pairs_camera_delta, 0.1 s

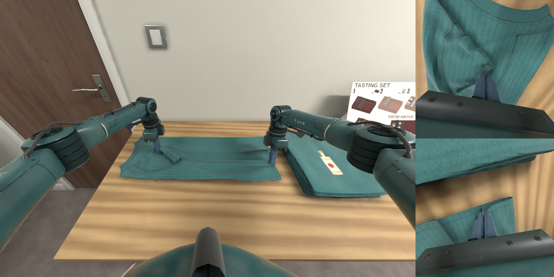R 282 97 652, 0 92 38, 0 38 -92, 3. L -232 40 693, 1 79 61, -1 -61 79, 3. Base. Head 0 40. Camera 525, 0 -77 -64

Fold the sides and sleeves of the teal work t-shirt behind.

R: position x=+0 y=-1 z=+7 rotation rx=+0.0 ry=+0.0 rz=-0.1 grip=-3 | L: position x=-1 y=-3 z=+18 rotation rx=+2.1 ry=+0.0 rz=+0.0 grip=+2
